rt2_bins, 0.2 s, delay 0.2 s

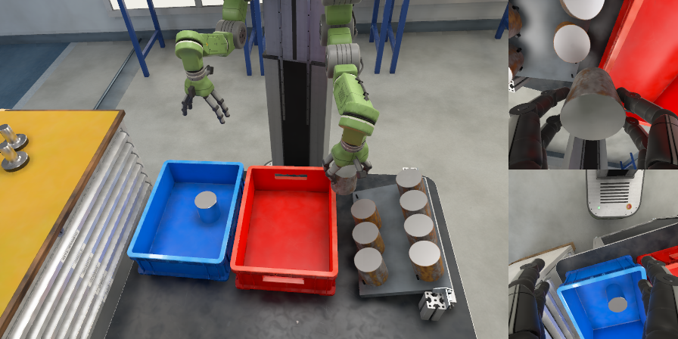R 346 -178 1007, 0 0 -100, 0 100 0, 126, tips 18 -74 147, 18 74 147, -18 74 147, -18 -74 147. L 438 329 974, -20 -11 -97, 55 -83 -2, 60, tips 20 37 146, 18 -39 147, -18 -37 146, -18 37 147. Base. Camera 1189 454 1798, -60 -34 -73, -40 91 -10

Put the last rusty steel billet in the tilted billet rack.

0 128 128 128 128 128 128 0 128 128 128 128 128 128 128 128 128 128 128 128 108 143 121 136 131 101 164 128 128 128 128 128 128 128 128 128 128 128 128 128 128 128
